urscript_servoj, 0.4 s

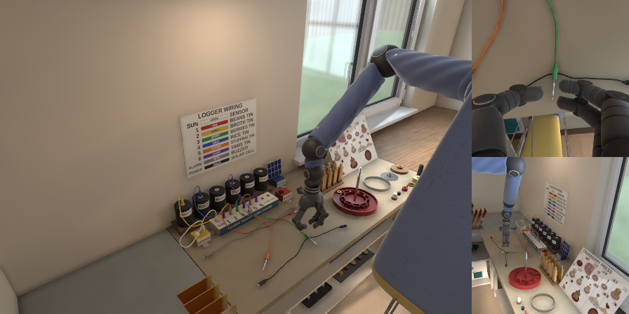R joints 95 23 -136 111 -46 -8 -91, 604 -111 78, -4 2 -100, -11 -99 -2, 22, tips 0 -23 159, 15 22 160, -15 22 160. Torso joints 910. Base. Camera -91 650 937, 76 -45 -46, -52 -85 -3
servoj([1.6519, 0.3961, -2.3717, 1.9369, -0.8000, -0.1430, -1.5914])
rq_move(218)
set_thumb([0.000, -0.023, 0.159])
set_index([0.015, 0.022, 0.160])
set_middle([-0.015, 0.022, 0.160])
set_torso([0.910])
set_base([0.000, 0.000, 0.0000])

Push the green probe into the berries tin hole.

servoj([1.5237, 0.4609, -2.2200, 1.8892, -0.9436, -0.1634, -1.7411])
rq_move(217)
set_torso([0.908])
